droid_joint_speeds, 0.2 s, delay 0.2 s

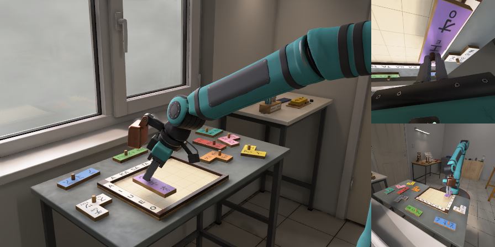R joints -4 -5 123 22 36 -43, 657 90 78, 42 26 -87, -52 85 0, 11. Camera -62 665 534, 67 -67 -31, -71 -71 1

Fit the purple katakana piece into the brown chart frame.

[-0.01, 0.01, 0.02, 0.01, -0.03, -0.01, 1.00]
